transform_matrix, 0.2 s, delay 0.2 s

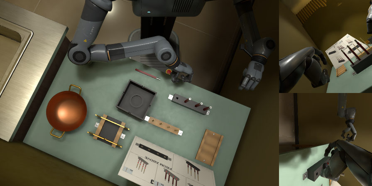R 366 89 94, 61 1 -79, -14 98 -10, 10, tips 17 28 108, 26 65 109, 6 44 75, -13 40 66. L 405 353 132, 69 -32 -64, -59 27 -76, 4, tips 17 -31 107, 25 -60 109, 6 -44 75, -13 -41 67. Base. Camera 594 -114 1159, -16 0 -99, 0 100 0
right matrix: -0.779 -0.145 0.610 0.366 -0.176 0.984 0.009 0.089 -0.602 -0.100 -0.793 0.094; gripper: 0.010; thumb: 0.017 0.028 0.108; index: 0.026 0.065 0.109; middle: 0.006 0.044 0.075; ring: -0.013 0.040 0.066
left matrix: -0.417 -0.586 0.695 0.405 -0.909 0.268 -0.319 0.353 0.001 -0.764 -0.645 0.132; gripper: 0.004; thumb: 0.017 -0.031 0.107; index: 0.025 -0.060 0.109; middle: 0.006 -0.044 0.075; ring: -0.013 -0.041 0.067
base: 0.000 0.000 0.000

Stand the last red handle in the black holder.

right matrix: -0.850 -0.347 0.397 0.354 -0.364 0.931 0.034 0.057 -0.382 -0.116 -0.917 0.083; index: 0.025 0.065 0.109
left matrix: -0.417 -0.587 0.694 0.405 -0.909 0.269 -0.319 0.353 0.001 -0.764 -0.645 0.132; thumb: 0.017 -0.032 0.107; ring: -0.013 -0.041 0.066
